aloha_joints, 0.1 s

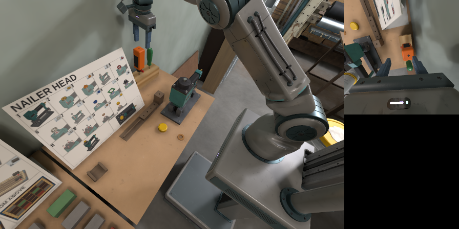R joints -15 52 -41 63 32 75 73, 700 -51 273, -1 0 -100, 100 -9 -1, 60. Torso joints 595. Base. Camera 253 453 650, 24 -56 -79, -81 -57 16
[-0.265, 0.910, -0.713, 1.108, 0.566, 1.315, 1.275, 0.54, 0.595, 0.000, 0.000, 0.000]

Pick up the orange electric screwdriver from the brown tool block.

[-0.215, 0.978, -0.685, 0.994, 0.572, 1.343, 1.248, 0.54, 0.596, 0.000, 0.000, 0.000]
